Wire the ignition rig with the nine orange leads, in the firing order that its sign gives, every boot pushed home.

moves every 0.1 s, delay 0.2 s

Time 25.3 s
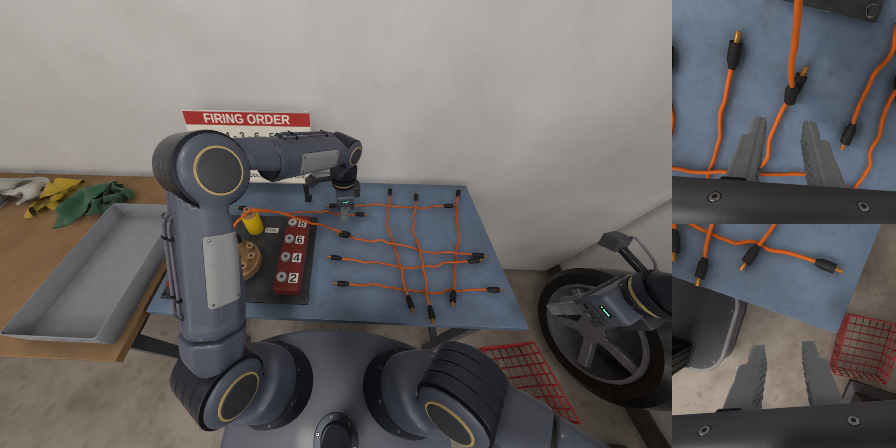C552 R612616289492598520593500537028e609582203 L505638367502600500492500600028e454547312 E503553

L505530505
L503518502
L500507501501500500500
hold
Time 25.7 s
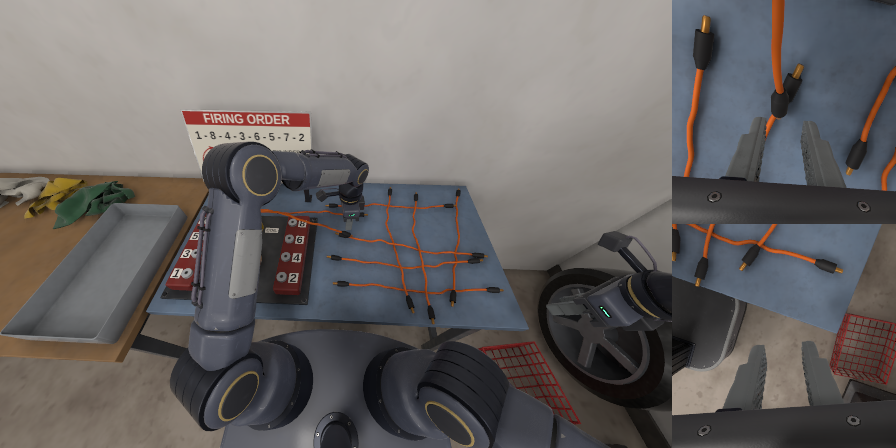C552 R612616288492598520593500537028e609582202 L509655370499600499492501600028e461557321 E503553

hold
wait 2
L499507497
L498515495
L497521494500499499500
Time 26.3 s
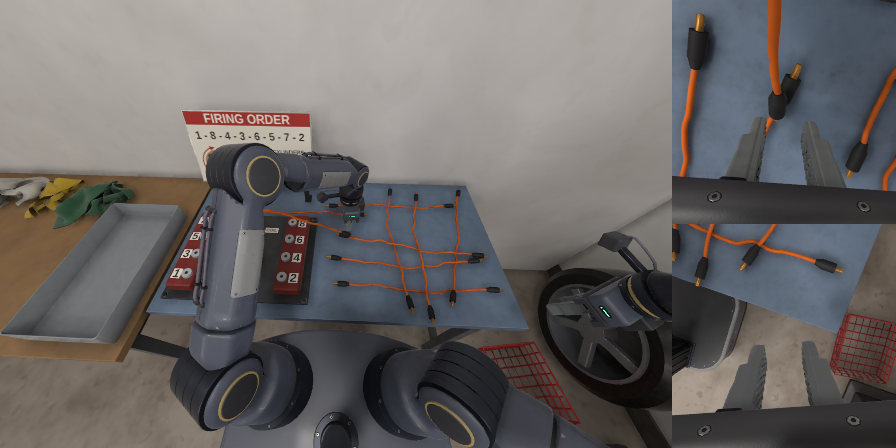C552 R612616288492598520593500537028e609582203 L509656371499600500492500600028e462558322 E503553

L497521495
L497518496
L497512498
L498505499
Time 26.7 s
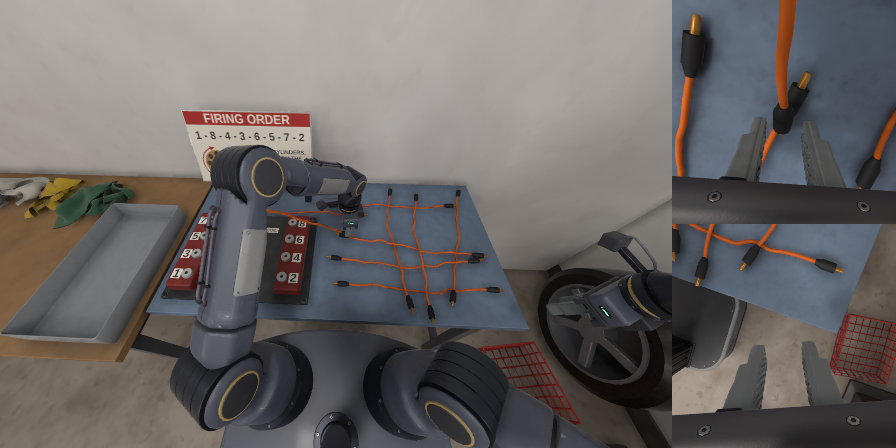C552 R612616288492598520593500537028e609582203 L508663369500600500491500600028e463560323 E503553

hold
hold
hold
L499499499500499500472
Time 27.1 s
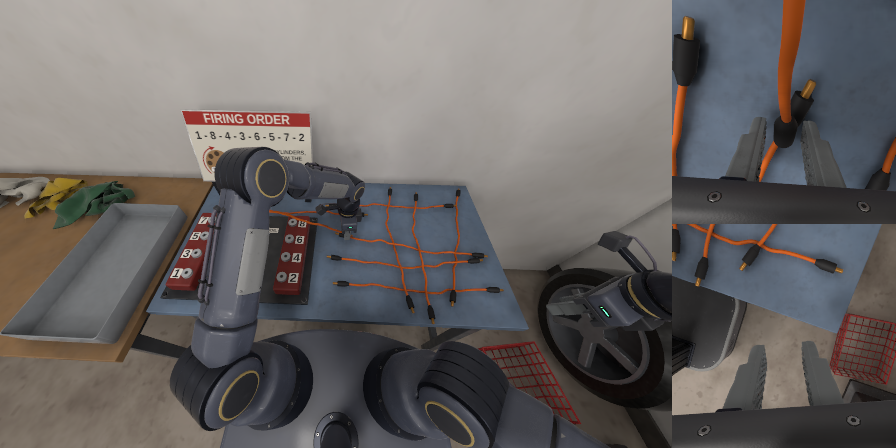C552 R612616288492598520593500537028e609582203 L508667369500600500491500600028e463561324 E503553

hold
hold
hold
hold
hold
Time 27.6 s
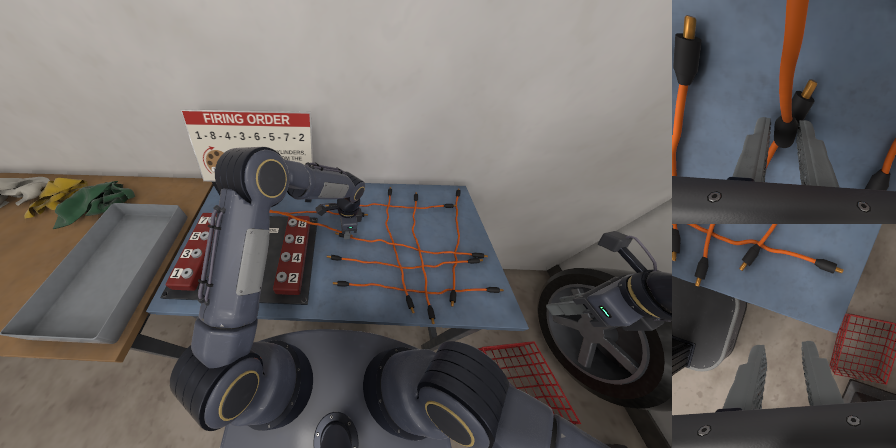C552 R612616288492598520593500537028e609582203 L508667369500600500490500600018e463561324 E503553

hold
hold
L498494499500501500500
L496487499500502501500
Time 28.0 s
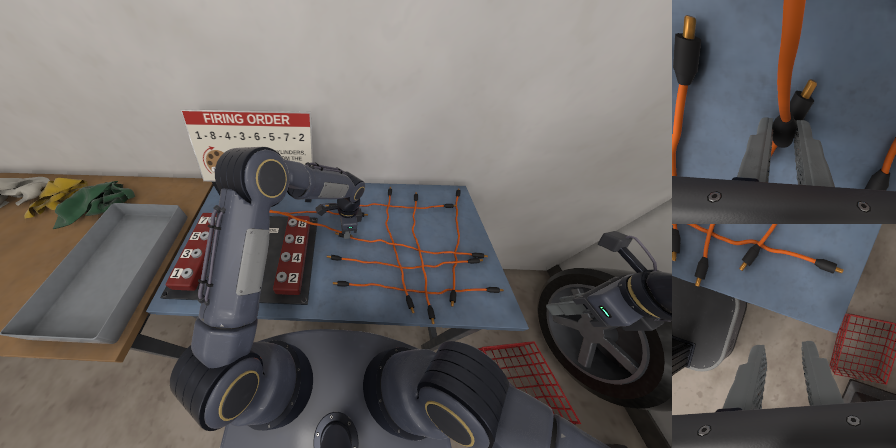C552 R612616288492598520593500537028e609582203 L508667369500600500490500600017e463561324 E503553

L490477497500505502500
L482468494500510504500
L472460491501515506500e479477482
L464454489501520508500
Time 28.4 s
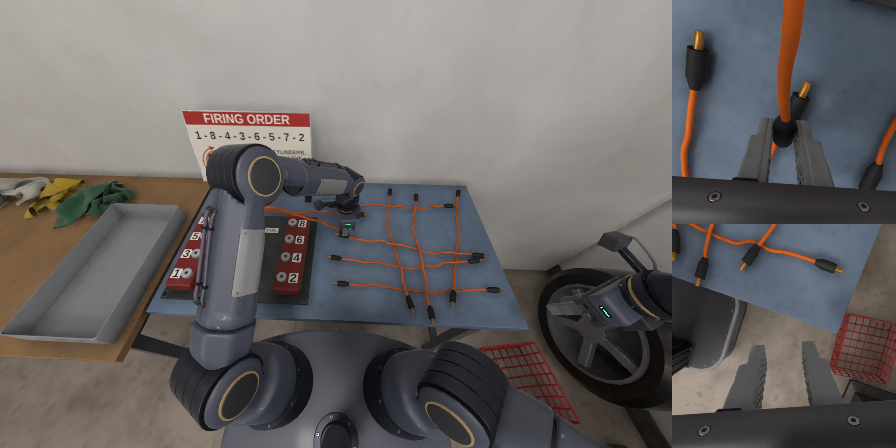C552 R612616288492598520593500537028e609582202 L505660368498600500495500600017e462558322 E503553

L458450488501524510500
L456450488502525511500
L454451488503526510500
L452455488504526510500
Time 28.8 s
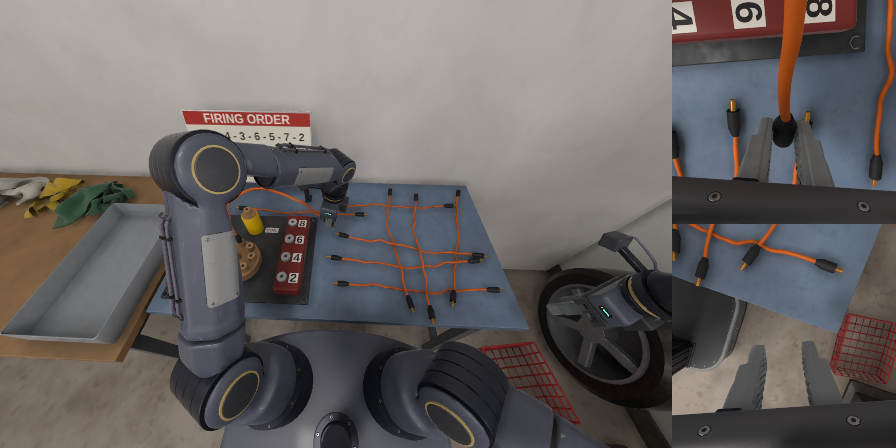C552 R612616288492598520593500537028e609582203 L490641364487599504525499597017e452547313 E503553

L449463487505526510500
L446470486506526509500
L442482485506525508500
L438490484507526508500
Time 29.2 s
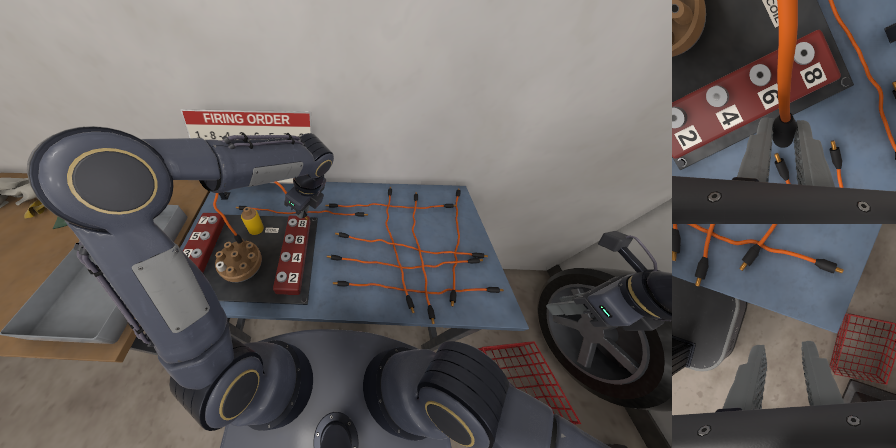C552 R612616289492598520593500537028e609582203 L470624359477596518559499581017e439537297 E503553

L438496484508526507500
L438498483509525506500
L437499482509526505500
L439498483509526505500
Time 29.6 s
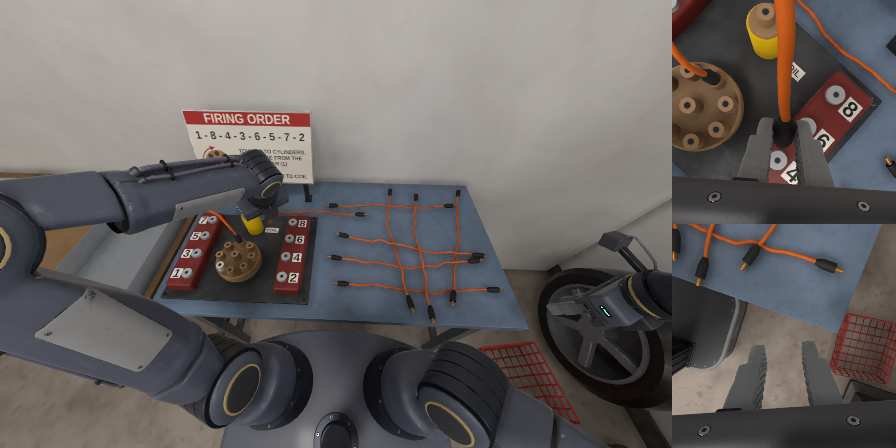C552 R612616289492598520593500537028e609582203 L446620353478590537585499553017e424533275 E503553

L446498485509523504500
L453499487508520503500
L458500489507518502500e491510467
L461502490507517501500e483513473
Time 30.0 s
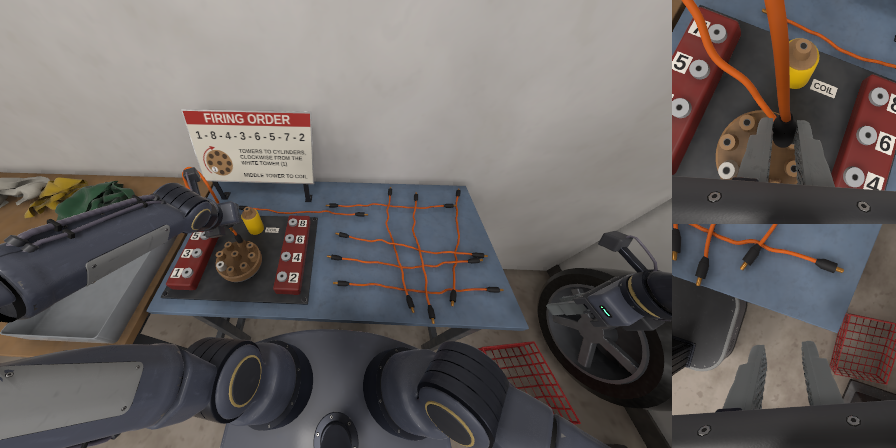C552 R612616289492598520593500537028e609582203 L422620347489583554598499522017e418534249 E503553

L463505490507517501500e475518476
L462507489507517501500
L460511488507518500500
L458516486507519499500
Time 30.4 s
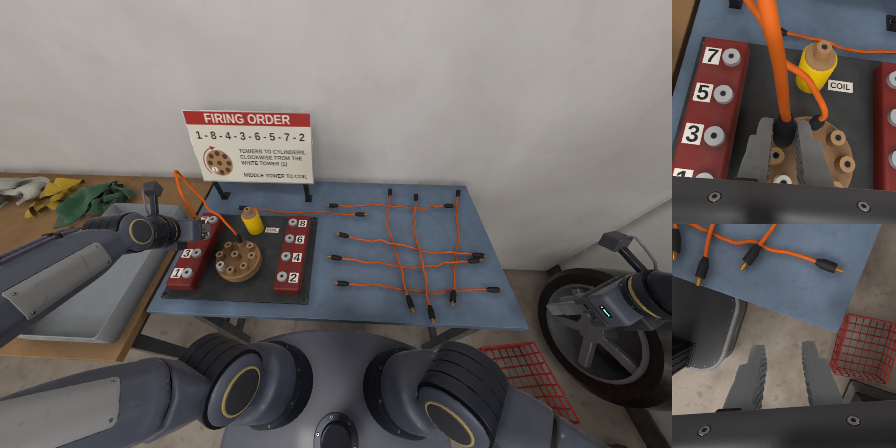C552 R612616289492598520593500537028e609582203 L406621343503577564600499497017e412539237 E503553

L456521486508521499500
L454526485508523498500
L459529489508522498500
R500500501 L469531497507519498500
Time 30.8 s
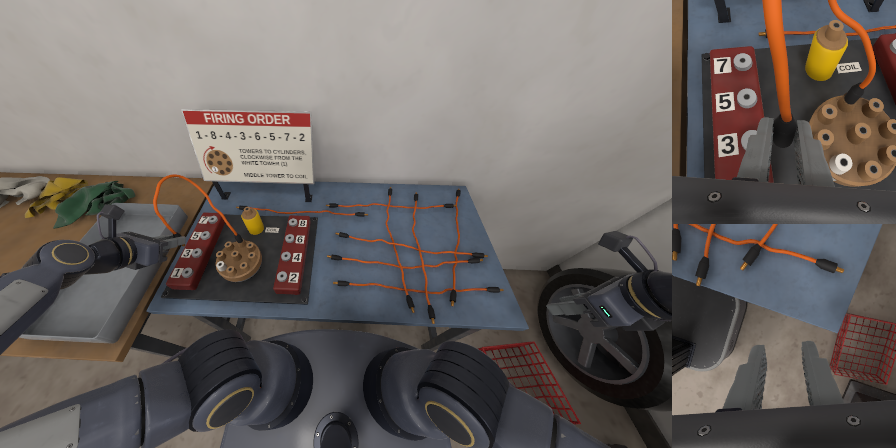C552 R612616289492598520593500537028e609582203 L390628337523569569595499469017e391562224 E503553

L485530507504513499500
L500528517502507499500
L509524521501503500500
L512520521
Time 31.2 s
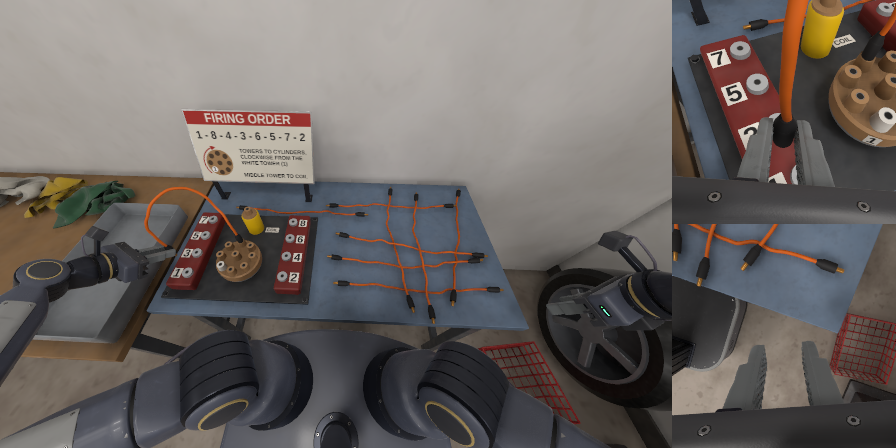C552 R612616289493598520593500537028e610582203 L379641337542562566584500446017e376590223 E503553

L511515517
L507509511
L503504505
hold
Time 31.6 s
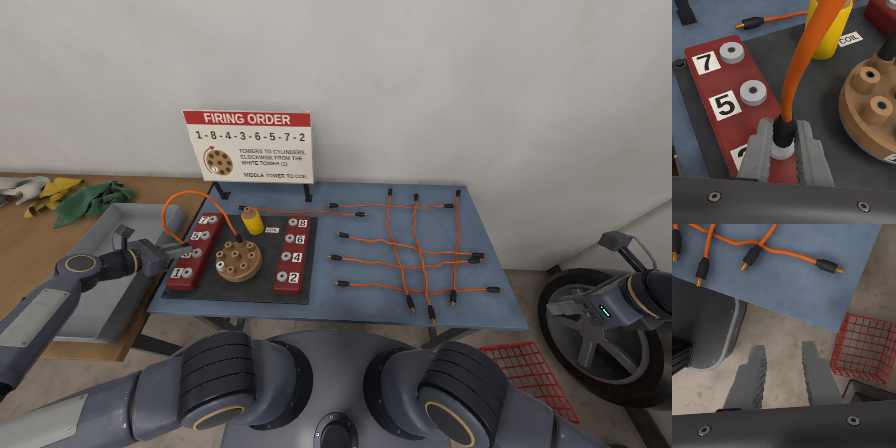C552 R612616289493598520593500537028e610582203 L384648345543561566584500445017e371595231 E503553

hold
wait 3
L502500501
hold
hold
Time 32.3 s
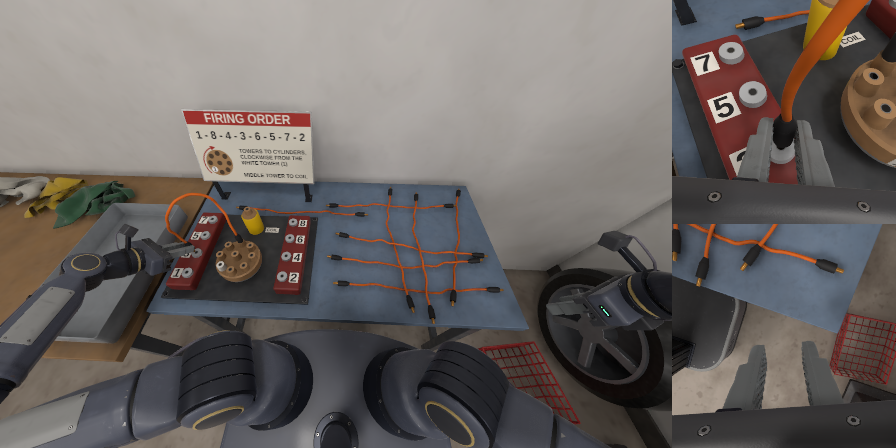C552 R612616289493598520593500537028e609582203 L384649346543561566584500445017e371596232 E503553

L500499500
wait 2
L500502501
L499505501501500499500
L499507501
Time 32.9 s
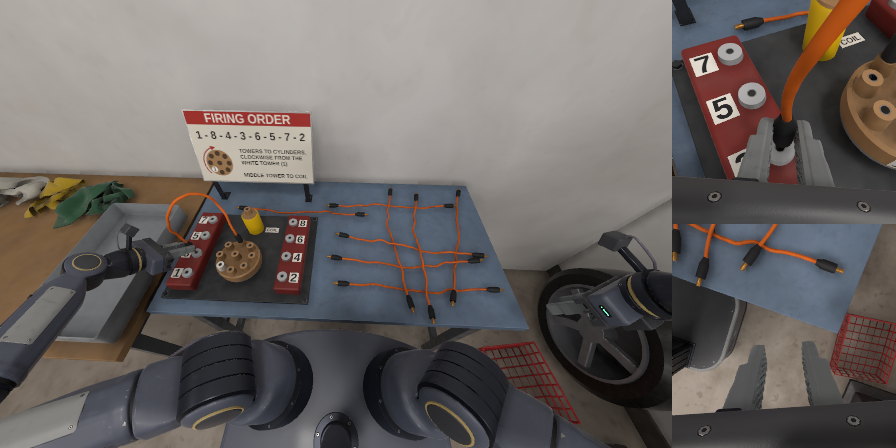C552 R612616289493598520593500537028e609582203 L384649346543561566584500445017e370595232 E503553

L499507500
L500509500
L500511500499499501500
L500508500
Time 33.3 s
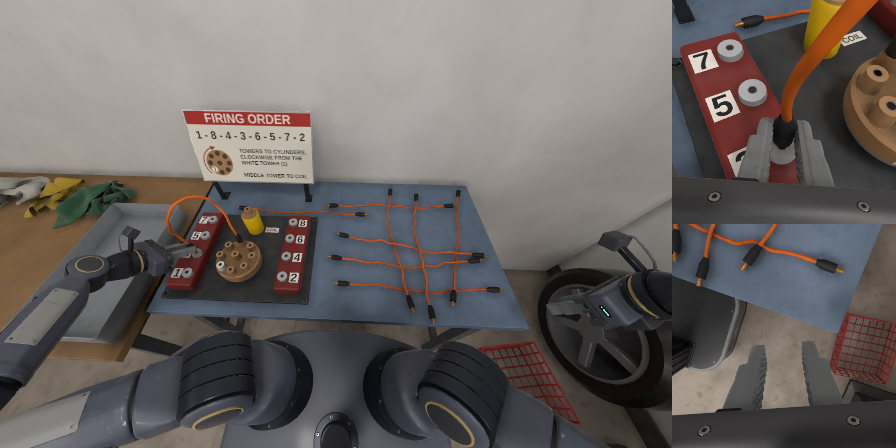C552 R612616289493598520593500537028e610582203 L384652346544560567584500445017e370598232 E503553

hold
hold
hold
L500510501498500501500
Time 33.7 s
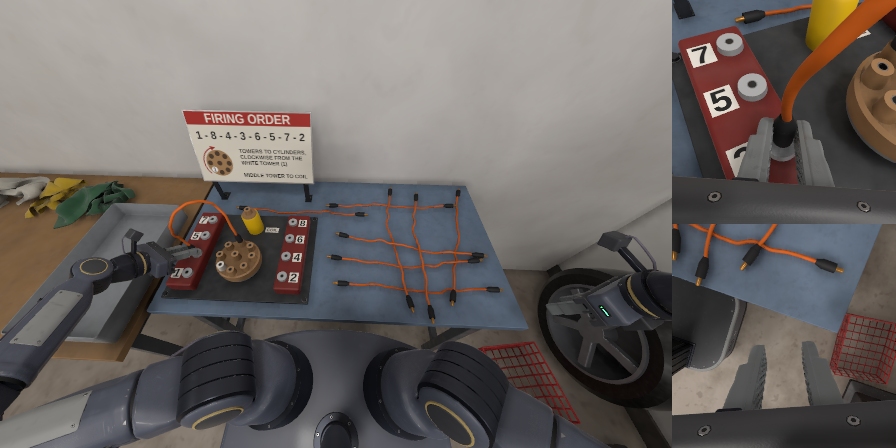C552 R612616289493598520593500537028e609582203 L384654347543560567584500446017e369599232 E503553

L500515501
L500519501497500501500
L500521501
L500521501496500502500
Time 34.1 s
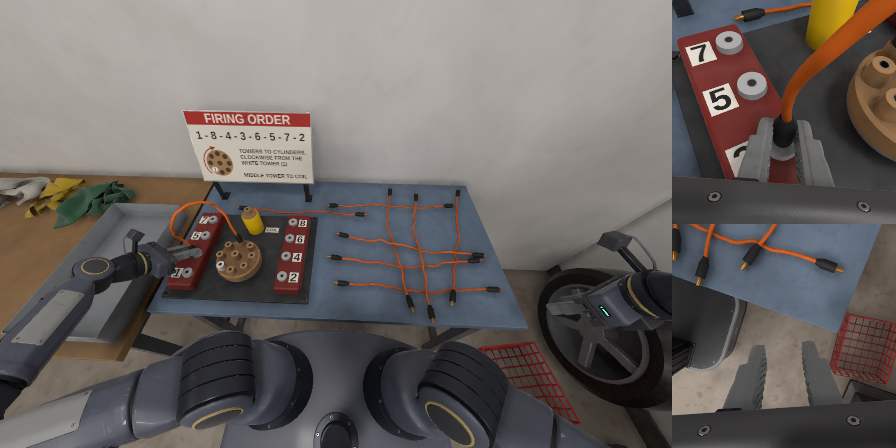C552 R612616289492598520593500537028e609582204 L384654347543560567584501446017e369600233 E503553

L500516501
L500509500498500501500
L500502500499500500500
L500499500500500500500
